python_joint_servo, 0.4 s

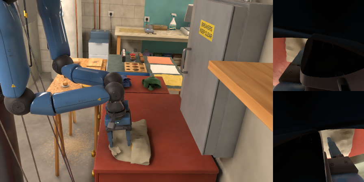R joints -12 -5 104 -2 -92 -78, 428 -151 938, 13 0 -99, 99 0 13, 59. L joints -40 8 90 -6 -90 -51, 430 -47 941, 17 0 -99, -99 0 -17, 72. Torso joints 844. Base. Camera 417 -979 1530, 7 91 -40, 100 -5 6
right.servo_j([-0.202, -0.081, 1.819, -0.030, -1.613, -1.370])
right.gripper.move(0.059)
left.servo_j([-0.698, 0.143, 1.566, -0.108, -1.575, -0.883])
left.gripper.move(0.072)
torso.move(0.844)
base.move(0.000, 0.000, 0.000)

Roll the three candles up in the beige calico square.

right.servo_j([-0.201, -0.085, 1.815, -0.030, -1.602, -1.371])
right.gripper.move(0.060)
left.servo_j([-0.711, 0.132, 1.573, -0.114, -1.578, -0.870])
left.gripper.move(0.085)
